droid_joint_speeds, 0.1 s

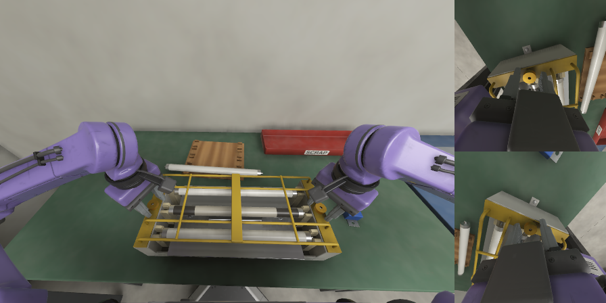R joints 128 79 81 141 -18 -127 165, 303 -241 106, 0 0 -100, -82 -57 0, 40. L joints 91 65 117 139 -16 -137 -169, 314 195 105, 0 0 -100, 88 -48 0, 40. Torso joints 625. Base. Head 0 46. Camera 131 0 489, 70 0 -72, 0 -100 0

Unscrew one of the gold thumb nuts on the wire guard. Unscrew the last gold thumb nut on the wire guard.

[-0.01, 0.00, 0.00, 0.00, 0.00, 0.00, 0.00, 0.58, 0.00, 0.00, -0.01, 0.00, 0.00, 0.00, -0.01, 0.58, 0.000, 0.000, 0.000, 0.00, 0.00, 0.00]
